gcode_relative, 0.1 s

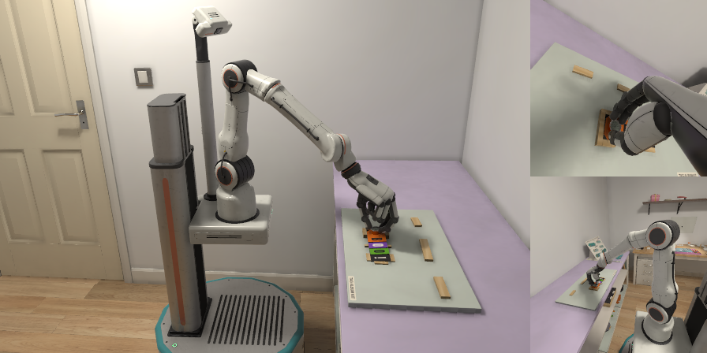R 549 -233 57, 0 0 -100, 94 -35 0, 20, tips 19 46 176, 34 86 178, 9 89 178, -15 61 79, -31 59 72. Base. Camera 324 -1571 770, -9 92 -37, 100 8 -3

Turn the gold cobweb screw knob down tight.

G91 G1 X-0.6 Y0.7 Z0.0 A0.0 B0.0 C-0.4 S4.8
M100 (thumb) 1.1 0.3 -0.1
